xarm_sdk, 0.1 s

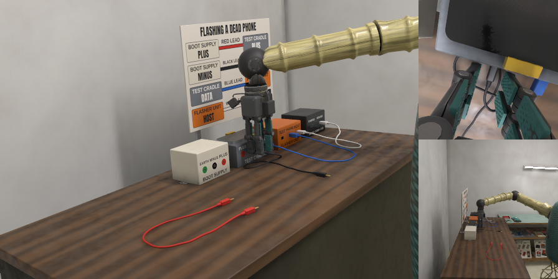R 784 -269 54, -1 -1 -100, 11 -99 1, 32. Base. Camera -106 685 400, 74 -63 -24, -67 -74 -8
arm.set_servo_cartesian([783.6, -269.1, 53.8, 179.6, 0.8, 6.1])
arm.set_gripper_position(243)
base.move(0.0, 0.0, 0.0)

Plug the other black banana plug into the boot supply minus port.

arm.set_servo_cartesian([777.7, -269.6, 72.1, 179.7, 0.7, 8.4])
base.move(0.2, 0.0, 0.0)
